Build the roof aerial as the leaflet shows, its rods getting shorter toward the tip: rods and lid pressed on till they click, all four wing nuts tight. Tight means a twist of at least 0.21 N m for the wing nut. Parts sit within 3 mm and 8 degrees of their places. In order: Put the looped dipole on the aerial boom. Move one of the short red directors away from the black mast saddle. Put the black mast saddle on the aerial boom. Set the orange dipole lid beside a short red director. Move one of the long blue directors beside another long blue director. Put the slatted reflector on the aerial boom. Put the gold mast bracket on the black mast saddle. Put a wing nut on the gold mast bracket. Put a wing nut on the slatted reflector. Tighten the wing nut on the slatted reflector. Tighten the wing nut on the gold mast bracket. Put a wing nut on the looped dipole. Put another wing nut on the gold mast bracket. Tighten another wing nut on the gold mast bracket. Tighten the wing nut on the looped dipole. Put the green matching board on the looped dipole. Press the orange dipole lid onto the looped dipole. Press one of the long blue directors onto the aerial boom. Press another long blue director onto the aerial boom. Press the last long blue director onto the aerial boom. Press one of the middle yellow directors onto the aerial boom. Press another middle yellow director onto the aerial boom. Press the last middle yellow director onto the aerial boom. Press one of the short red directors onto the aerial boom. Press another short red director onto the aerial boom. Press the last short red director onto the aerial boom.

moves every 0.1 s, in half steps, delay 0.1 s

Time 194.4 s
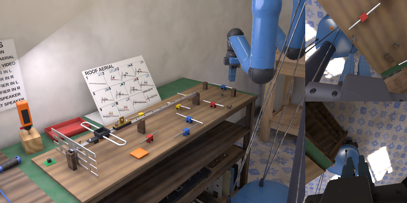C522 R674625695500600500593500536013e679588618 L597622608500600506503494600012e605587529

hold
hold
hold
hold
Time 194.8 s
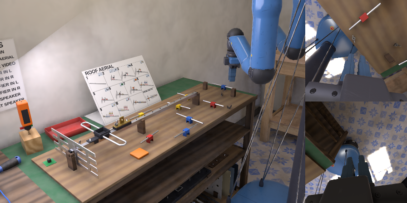C522 R674625695500600500593500536013e679588618 L597622608500600506503494600012e605587529

hold
R487502492500502500507 L498510498498500500508
R472506485500504500500 L496522497496500499500
R451510475500506500500 L496536497494500499500
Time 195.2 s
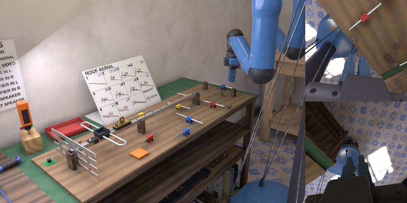C522 R672626694500600500594500535013e679588617 L597623608500600505503495600012e605587529

R433516466500508500500 L496550497494500499500
R412522454500510500500 L496564497496500499500
R397524448500512500500 L496574497498500500500
R392524445500512502500 L498568498
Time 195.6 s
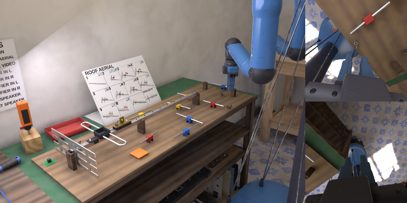C522 R656630685501600500596499528020e680588612 L596636607501600501503499600020e605587529

R390526444500512502500 L500556498
R390528443500514502500 L500540500
R390526444500514502500 L500524500
R390526444500514502500 L500510500
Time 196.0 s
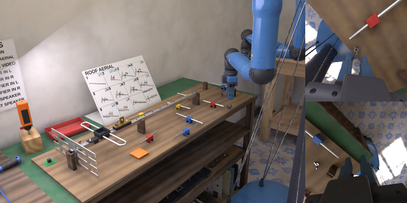C522 R631636673501600501598499519020e682588612 L596647607501600500503500600020e606587528

R390526444500512502500
R395526447498512502500 L500500500
R403528451498512502500
R420528460500510502500
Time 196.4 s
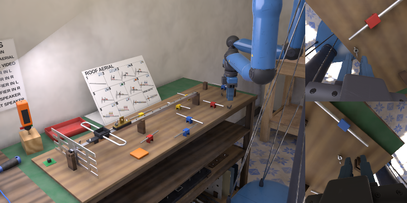C522 R608642661501600500600499509020e676588617 L596648607501600501503499600020e606587528

R440526469500508502500
R464520484
R483514493
R494508497
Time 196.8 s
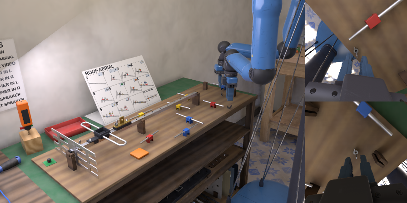C522 R597647656501600500600499504020e668587620 L596648607501600501503499600020e606587528

R498502500500500502500
hold
hold
L500500500498492500500
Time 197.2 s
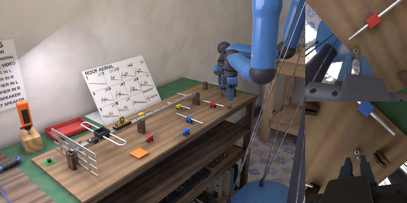C522 R596648656500600500600500504020e668587620 L596648607501600501503499600020e606587528

L500500500498484502500
L500500500500474502500
L502500500500466500500
L502498500500462500500
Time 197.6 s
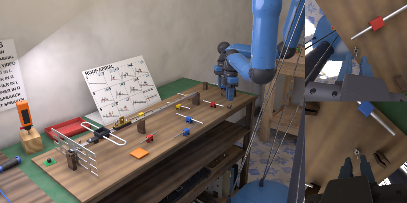C522 R596648656500600500600500504020e668587620 L596648607500600500487500599020e606587528

L500500500500464500500
L500510500500472500500
L500522500500480500500
L500536500500490500500
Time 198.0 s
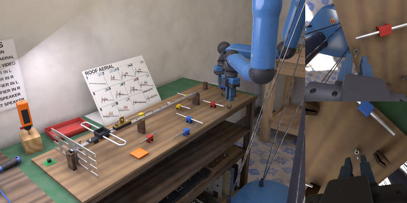C522 R596648656500600500600500504020e668587620 L596650607500600500464500593020e605587528

L500544500
L500538500
L500526500
L500514500
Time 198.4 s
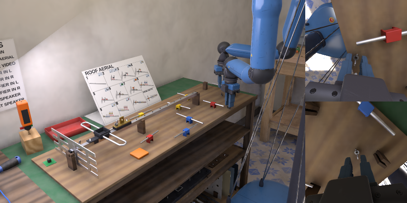C522 R596648656500600500600500504020e668587620 L596658607500600499461501592020e605587529

hold
hold
hold
R502510498500498500500
R502522498
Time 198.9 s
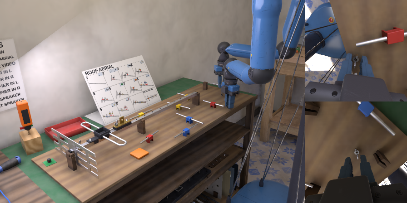C522 R596648656500600500600500504020e668587620 L596659607500600500461500592020e605587529

R502536498500498500500
R502544500500496500500
R502538500 L500500500500498500500
R500526500
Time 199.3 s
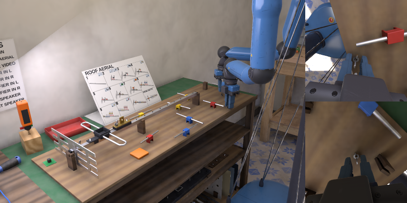C522 R597655655500600500600500507020e668587621 L596659607500600500461500592020e605587529

R498512500
hold
hold
hold
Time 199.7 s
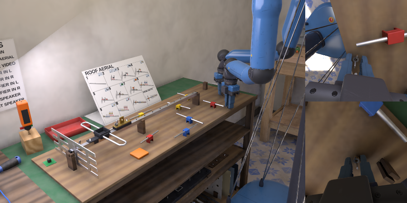C522 R597659655500600500600500507020e667587621 L596659607500600500461500592020e605587529

R502500500500500500480 L500498500500500500480
hold
R500500500
L502500498
hold
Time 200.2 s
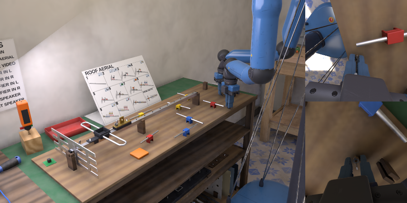C522 R597659655500600500600500507020e668587621 L596659607500600500460500592003e605587529

L500500500
hold
hold
R500498500
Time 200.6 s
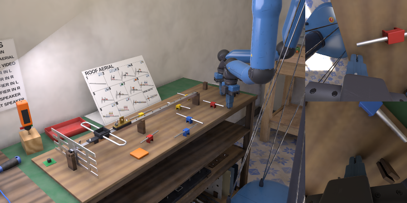C522 R597659655500600500600500507002e668587621 L596659607500600500461500592002e605587529

R500492500
R500482500
R500464498
R504446499500504500500
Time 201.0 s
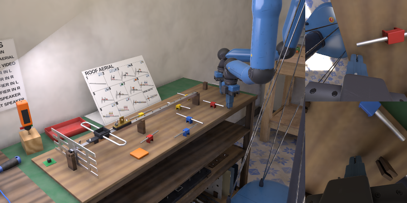C522 R597656655500600500600500507002e668587621 L596659607500600500461500592002e605587529

R516430499500512500500
R531422497500520500500
R552426495500534500500
R572434492498548498500
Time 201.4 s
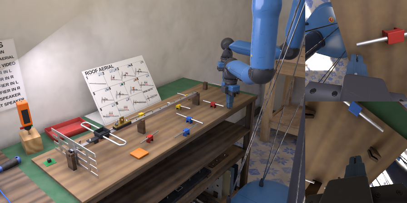C522 R602640655499600500600501495002e672587619 L596659607500600500461500592002e605587529

R591446491498560498500 L500492500
R601456489500568498500 L500480500
R593466490500564500500 L493464505500492500500
R577474491500554500500 L483448513500480500500
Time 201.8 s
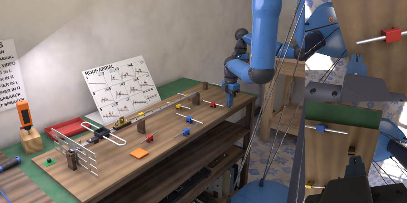C522 R622629653499600500587501451002e685587611 L596656607500600500460500592002e605587529

R556482493500538498500 L467436527500462500500
R535488496500524498500 L451428538500444500500
R516494501498512498500 L436428552500428500500
L427432560498416502500
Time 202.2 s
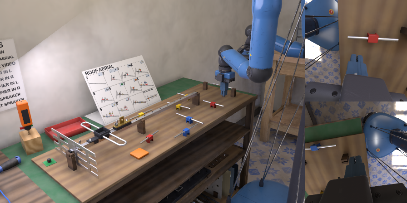C522 R632625651500600500572500431002e694586604 L588641614501600500431500572002e605588534

R500500502500500500500 L420436563498410502500
L422438562500410500500
R500500498 L432444553500420500500
L444452543500434502500
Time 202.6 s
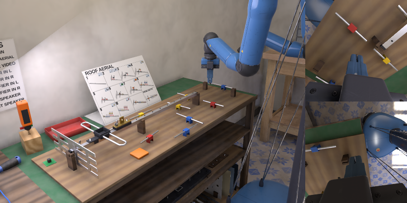C522 R632625652500600500572500431002e694586604 L570627628501600500401501513002e599586553

L460466532500452502500
L474478520500470500500
L488490510502486500500
hold
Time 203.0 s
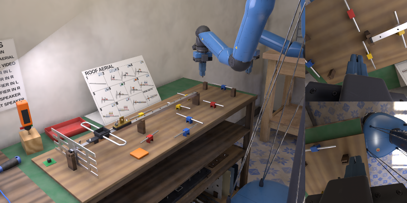C522 R632625651500600500572500431002e694586604 L562621634501600500402500481002e593583563

hold
hold
B500502500
B500507500
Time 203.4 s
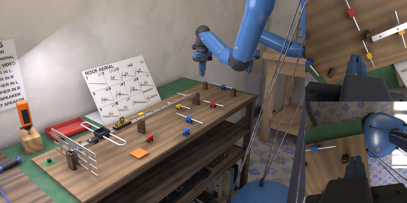C522 R632625651500600500572500431002e694586604 L562621634500600500402500481002e593583563

B500512500
L496500497500500500500 B500516500
B500520500
B500525500
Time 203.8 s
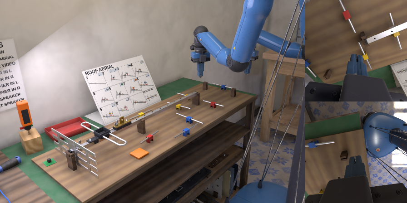C522 R629625647500600500572500431002e690586600 L559621630500600500402500481002e590583560

B500529500
B500533500
B500537500
B500541500
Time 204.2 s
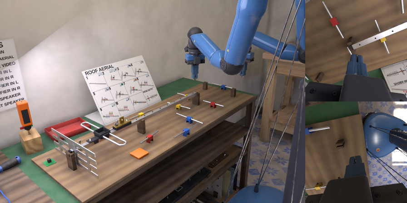C522 R619625638500600500572500431002e682586591 L549621620500600500402500481002e581583551

B500544500
B501547500
B501551500
B500554500
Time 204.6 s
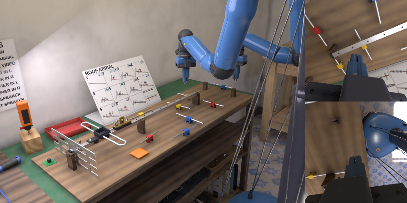C522 R605625623500600500572500431002e668586578 L535621606500600500402500481002e568583537

B500555500
B500557500
L500498498 B500559500
B500561501
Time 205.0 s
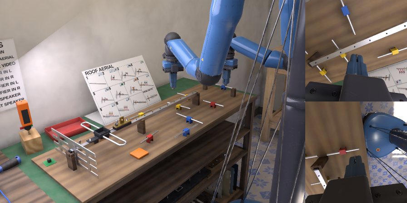C522 R587625605500600500572500431002e651586560 L517621588500600500402500481002e550583519

B500562501
B500563500
B500563500
B500563500
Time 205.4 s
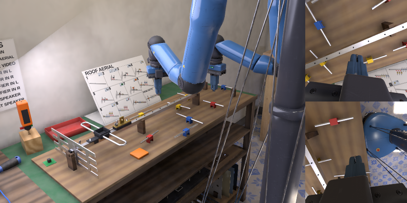C522 R568625585500600500572500431002e632586540 L498621567500600500402500481002e531583499

B500563500
B501562500
B501561500
B500559500
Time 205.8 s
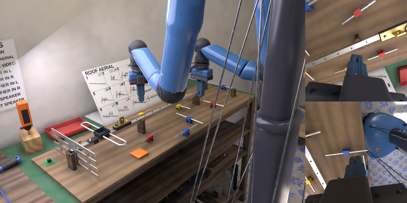C522 R549625565500600500572500431002e612586520 L479621547500600500402500481002e512583479

B500558500
B500556500
B500554500
B500551500
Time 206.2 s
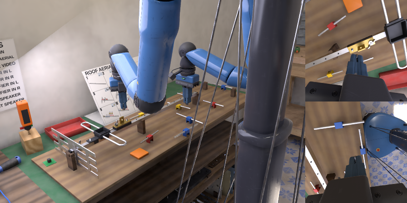C522 R531625546500600500572500431002e594586501 L461621529500600500402500481002e494583461

B500548500
B500545500
B500542500
B500538500
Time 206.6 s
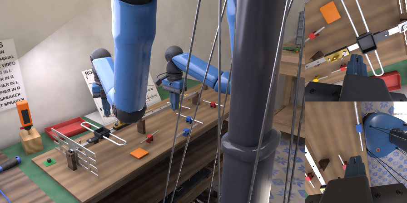C522 R516625531500600500572500431002e579586486 L446621514500600500402500481002e479583445

B500534500
B500530501
B500526501
B500521500
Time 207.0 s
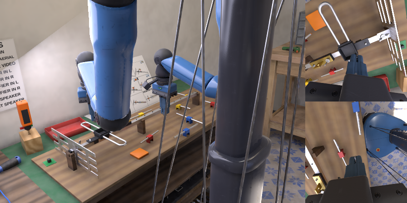C522 R506625520500600500572500431002e569586474 L436621503500600500402500480002e468583434

B501517499
B500513500
B500508500
hold
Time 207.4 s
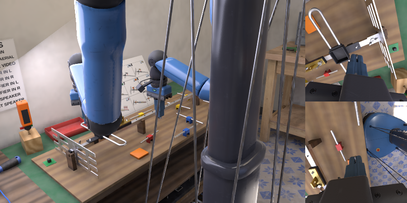C522 R501625516500600500572500431002e563586469 L431621498500600500402500481002e462583428

hold
hold
R500500502500490500500 L502508502500498500500
R493500503500476500500 L500518502500496500500
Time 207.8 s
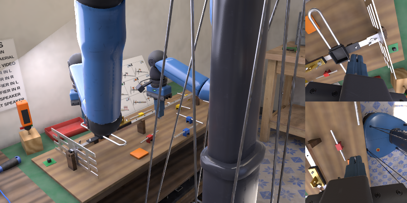C522 R501625516500600500573500431002e562586468 L431621498500600500402500480002e462583427

R487498504500460500500 L500526500500494500500
R483498507500444500500 L500532500500494500500
R480500509500428500500 L500534502500494500500
R480500513500416500500 L501532504500496500500
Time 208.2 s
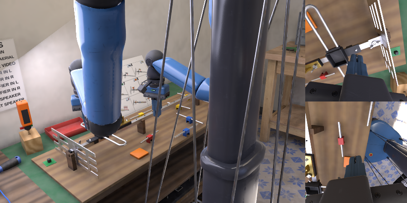C522 R498625517500600500592500462002e560586470 L431627498500600500403500476002e462583427

R477500514500410500500 L502524502
R476500512500408500500 L500516500
R476500512500408500500
R476500512500408500500
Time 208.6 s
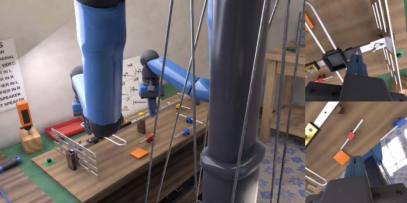C522 R493625520500600500596500529002e556587474 L431632499500600500403500475002e463584426

R476498512500408502500
R476498512500408502500 L502500500
R478500512502408500500
R478500512502408500500
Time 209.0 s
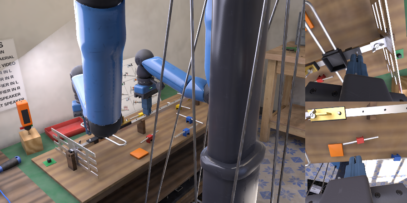C522 R488625523500600499554501584002e551588477 L431632499500600500403500475002e463584426

R476500512500408500500
R476498512500408500500
R476498512500408500500
R476500512500408500500
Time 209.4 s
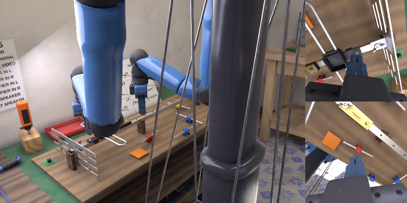C522 R482625525500600500486500599002e546588481 L431632499500600500403500475002e463584426

R476500512502408500500
R476500512502408500500
R478500512500408500500
R478498512500408500500
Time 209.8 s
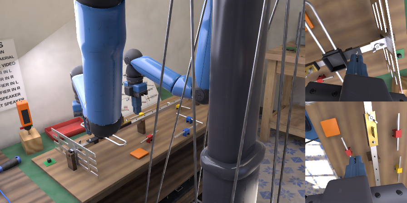C522 R477625528500600500425500566002e541587484 L431632499500600500403500475002e463584426

R476498512500408502500
R476500512500408502500
R478500512500408500500
R476498512502408500500
